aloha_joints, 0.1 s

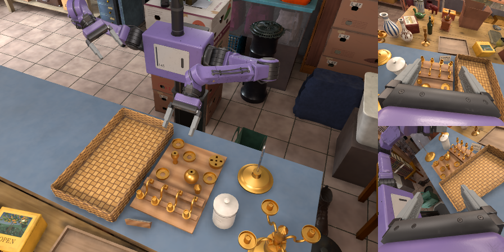R joints 142 68 79 110 120 88 -34, 399 -152 434, 16 74 -66, 88 -41 -24, 94. L joints 130 62 70 110 49 72 34, 618 269 335, 83 0 -56, -1 -100 0, 94. Torso joints 830. Base. Camera 1272 596 1101, -64 -28 -72, -40 92 1
[2.261, 1.087, 1.229, 1.924, 0.854, 1.260, 0.600, 1.00, 2.482, 1.193, 1.387, 1.922, 2.089, 1.541, -0.589, 1.00, 0.830, 0.000, 0.000, 0.000]

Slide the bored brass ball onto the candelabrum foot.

[2.233, 1.152, 1.321, 1.943, 0.822, 1.456, 0.515, 1.00, 2.482, 1.193, 1.387, 1.923, 2.088, 1.540, -0.589, 1.00, 0.831, 0.000, 0.000, 0.000]
